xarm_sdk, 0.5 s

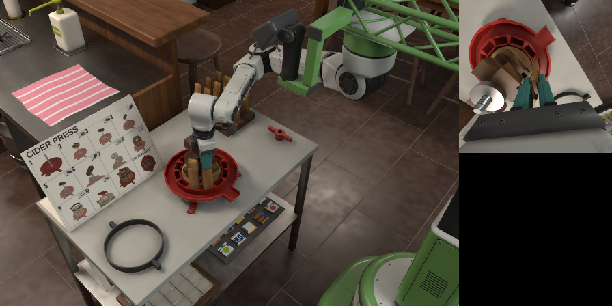R 645 320 185, -1 0 -100, -87 50 1, 17. Base. Camera -80 1005 1172, 49 -54 -69, -74 -67 0
arm.set_servo_cartesian([645.1, 319.6, 184.9, 179.6, -0.1, -119.9])
arm.set_gripper_position(154)
base.move(0.0, 0.0, 0.0)

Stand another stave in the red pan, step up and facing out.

arm.set_servo_cartesian([649.3, 310.8, 230.9, 179.6, 0.0, -121.3])
